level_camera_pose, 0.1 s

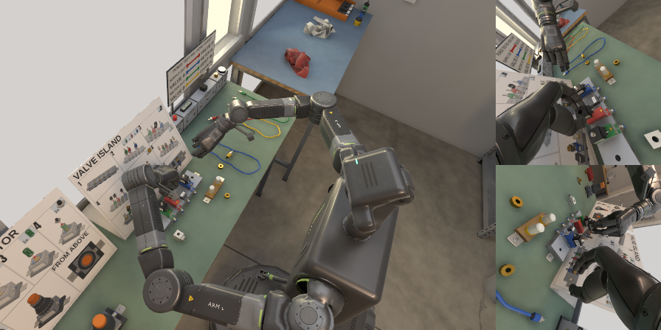R -24 958 767, -47 85 24, -44 1 -90, 28, tips 15 25 124, 24 68 125, 7 69 126, -10 40 66, -21 40 59. L -111 950 569, 1 100 1, -43 1 -90, 19, tips 14 -31 124, 24 -65 125, 6 -65 124, -10 -43 56, -22 -41 51. Base. Camera 1065, 14 79 59, 99 -17 0
R494739442453585524456501410028t500500500i500500500m500500500r500500500l500500500 L472737392501600501457501410019t500500500i500500500m500500500r500500500l500500500 B500500500

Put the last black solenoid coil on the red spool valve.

L472741392501600501457501409004t501482494i498510497m500510496
